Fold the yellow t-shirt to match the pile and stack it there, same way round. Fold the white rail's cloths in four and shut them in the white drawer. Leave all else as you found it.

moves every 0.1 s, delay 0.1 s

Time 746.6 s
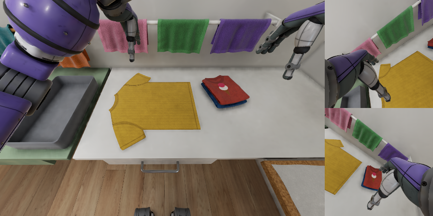C552 R573541319499600500500500600096t515488623i521606624m504606625r487607622e616489233 L477548350500600500499500400096t515512623i521394624m504394625r487393622e423543295 E500552

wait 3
R501501500
R505503499500502500500
R510506498500504501500
R516510497499505501500
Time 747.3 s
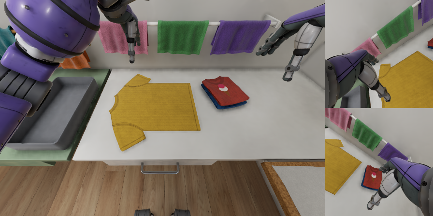C552 R574542319499600500502500600096t515488623i521606624m504606625r487607622e617490232 L477548350500600500499500400096t515512623i521394624m504394625r487393622e423543295 E500552

R521515495499507501500
R524521494499509502500
R525527493498509503500e512526490
R522532492497509503500e511529492
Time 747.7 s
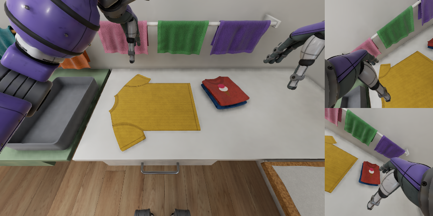C552 R584551316495600498514503599096t515488623i521606624m504606625r487607622e622500228 L477548350500600500499500400096t515512623i521394624m504394625r487393622e423543295 E500552

R517536492497509503500e511535494
R510541493497508504500e510541498
R501544495496507504500e509543502
R491546496496505503500e505544510
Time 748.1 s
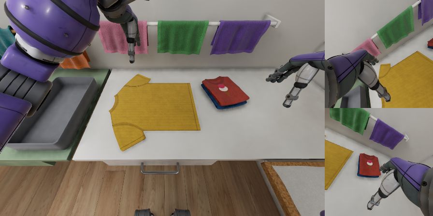C552 R588566314489599495524507597096t515488623i521606624m504606625r487607622e626517227 L477548350500600500499500400096t515512623i521394624m504394625r487393622e423543295 E500552

R482545498496502503500e503545514
R472541501497499502500e498544521
R464539503498498501500e494542527
R458532506500496500500e491537530
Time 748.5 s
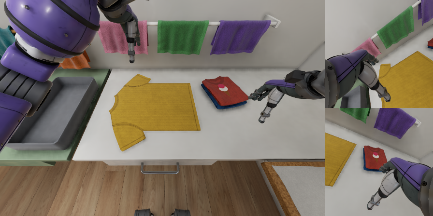C552 R579584313485598490526513596096t515488623i521606624m504606625r487607622e625535235 L477548350500600500499500400096t515512623i521394624m504394625r487393622e423543295 E500552

R453530504500494499500e488532533
R453522505501492498500e486524535
R453516504503491497500e484519535
R457511503504492496500e482514534
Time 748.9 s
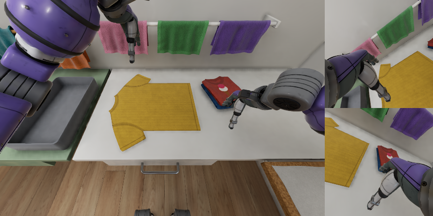C552 R557596316490599491515511598096t515488623i521606624m504606625r487607622e620546250 L477548350500600500499500400096t515512623i521394624m504394625r487393622e423543295 E500552

R460508502504492496500e482510532
R465506502504492496500e484506529
R470503501505493496500e485503525
R477501500504494497500e487501519
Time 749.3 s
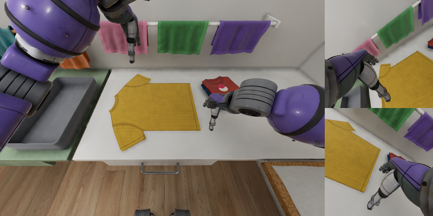C552 R543598317496600495505505600096t515488623i521606624m504606625r487607622e612549262 L477548350500600500499500400096t515512623i521394624m504394625r487393622e423543295 E500552

R483500500503496497500e490500515
R489501500502497498500e493499511
R494500500
hold
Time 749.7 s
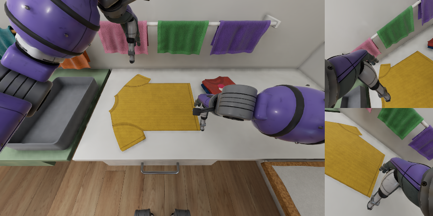C552 R537598317500600500500500600096t515488623i521606624m504606625r487607622e610549267 L477548350500600500499500400096t515512623i521394624m504394625r487393622e423543295 E500552

hold
hold
R500501500t500501501i500499501m500498500r500498500 L498507497500499500500t500499500i500501500m500502500r500502500e493499497
R500503500t500507501i500493501m500493500r500493500 L497514494500497500500t500493501i500507501m500507500r500507500e487499494
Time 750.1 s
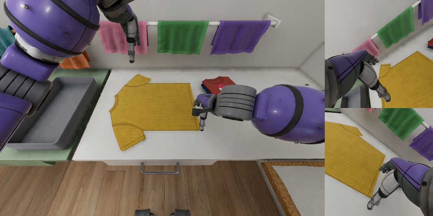C552 R537598317500600500500500600096t515488623i521605624m504606625r487606622e609549267 L477549349500600500500500400096t515512623i521395624m504394625r488394622e422543294 E500552

R499504500t500511501i500488501m500488500r500488500 L495518492500496500500t500488501i500512501m500512500r500512500e483500492
R499504500t500515501i500486501m500488500r500488500 L495519491500496500500t500485501i500514501m500512500r500512500e484501492
R500504499t500513500i500488500m500488500r500488500 L494522489500496500500t500487500i500512500m500512500r500512500e487505492
R500504499t500512500i500489500m500488500r500488500 L494523488500496500500t500488500i500511500m500512500r500512500
